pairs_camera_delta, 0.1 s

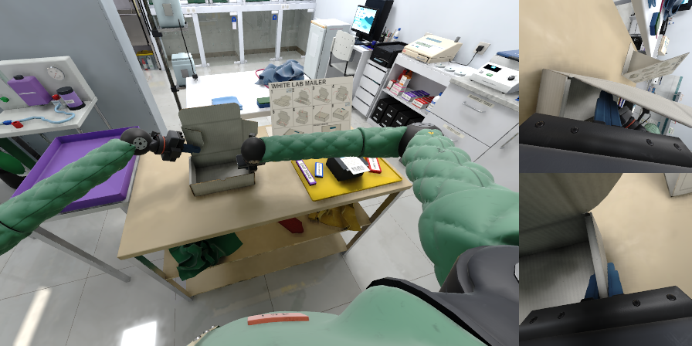R -45 -30 844, -12 22 97, 97 -18 17, 9. L -252 -94 766, 69 3 72, 55 -68 -49, 0. Base. Head -14 47. Camera 1444, 0 -68 -74

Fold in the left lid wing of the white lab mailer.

R: position x=+0 y=+9 z=+12 rotation rx=+1.5 ry=+0.0 rz=+0.5 grip=-9 | L: position x=+1 y=-2 z=+2 rotation rx=-0.1 ry=+0.0 rz=-0.2 grip=+2
